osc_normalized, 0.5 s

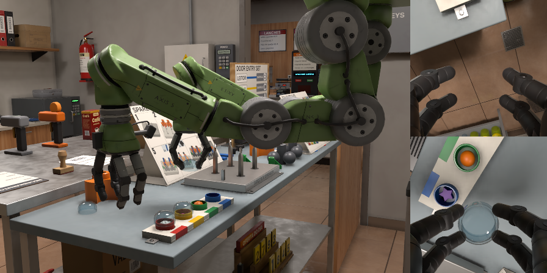R 501 30 983, 1 0 -100, 83 56 1, 31, tips 18 -24 146, 18 24 146, -18 23 146, -18 -24 146. L 441 403 996, 0 -1 -100, -94 35 0, 54, tips 19 35 146, 18 -35 147, -18 -34 146, -18 34 146. Base. Camera -114 1048 1241, 48 -86 -15, -88 -48 -2

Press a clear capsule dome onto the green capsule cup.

[-0.311, 0.300, -0.272, -0.010, -0.002, 0.149, 0.74, 0.000, 0.000, 0.000, 0.000, 0.000, 0.000, 0.000, 0.000, 0.000, 0.000, 0.000, 0.000, -0.002, 0.001, 0.001, 0.000, 0.000, 0.000, 0.15, 0.000, 0.000, 0.000, 0.000, 0.000, 0.000, 0.000, 0.000, 0.000, 0.000, 0.000, 0.000, 0.000, 0.000, 0.000]
